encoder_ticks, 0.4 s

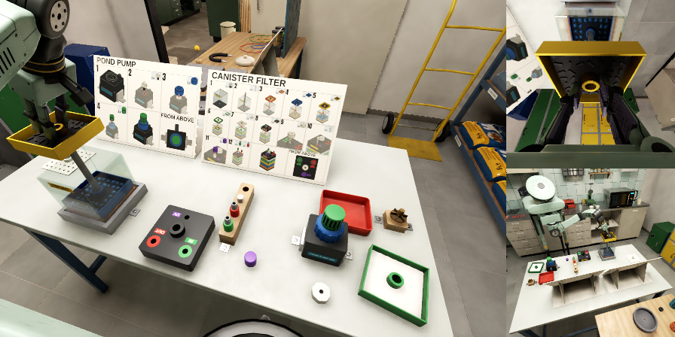R joints -84 111 72 87 99 102 105, 668 420 281, 14 46 -88, -96 29 0, 29. Torso joints 602. Base. Head 0 44. Camera 239 0 556, 73 0 -69, 0 -100 0
1089,3305,2872,3040,3170,3204,3247,29,602,0,0,2048,2048,2543

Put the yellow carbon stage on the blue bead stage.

1083,3295,2881,3057,3176,3195,3236,0,602,0,0,2048,2048,2543
